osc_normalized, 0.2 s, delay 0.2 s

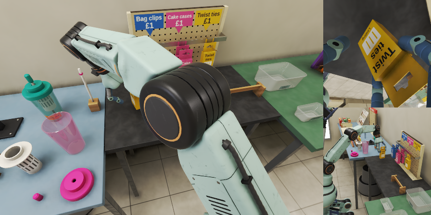R 570 201 114, 15 -40 -91, 31 -85 42, 69, tips 0 -49 147, 38 18 148, -31 19 146. Base. Camera 85 191 517, 67 -16 -72, -24 -97 0

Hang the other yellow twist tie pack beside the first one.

[-0.009, -0.278, 0.045, -0.001, 0.000, 0.215, 0.24, 0.000, 0.000, 0.000, 0.000, 0.000, 0.000, 0.000, 0.000, 0.000, 0.000, 0.000, 0.000]
